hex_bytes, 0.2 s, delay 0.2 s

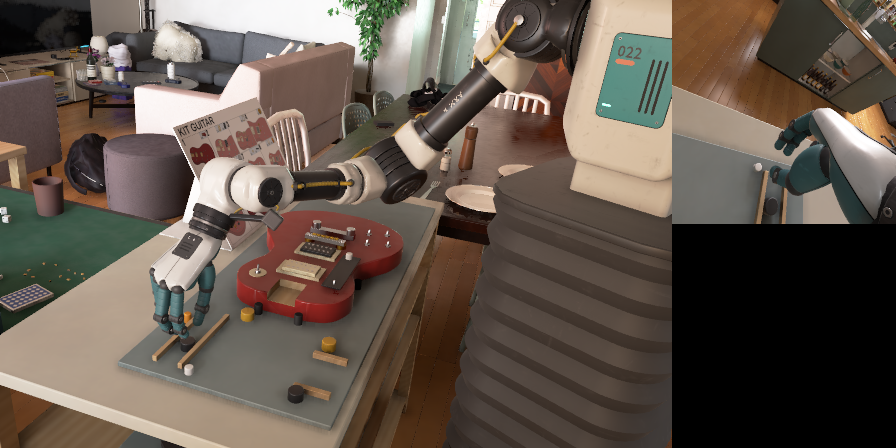R -179 502 741, 1 100 0, -54 0 -84, 21, tips 15 29 124, 24 65 125, 6 65 125, -10 40 66, -21 39 60. Base. Camera 604, 3 40 92, 100 -9 0

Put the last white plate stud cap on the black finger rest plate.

8027F996D7FC7FC80EC8D800800800800800800800800800800800800800800800800800800
